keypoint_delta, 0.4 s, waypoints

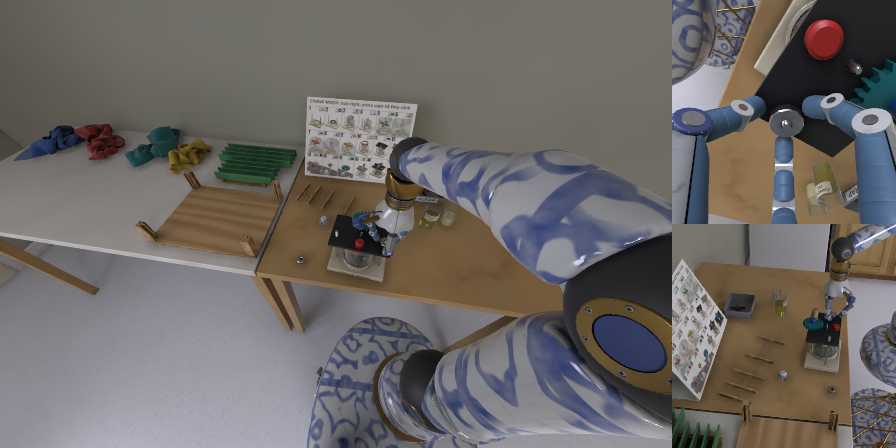R 131 481 334, 0 100 0, 16 0 99, 37, tips 0 -27 147, 23 13 147, -23 13 147. Base. Camera 624, 0 77 63, 100 0 0

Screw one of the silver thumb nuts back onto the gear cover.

R500499499549501512452500493t500500500i499500500m499501500 B500500500
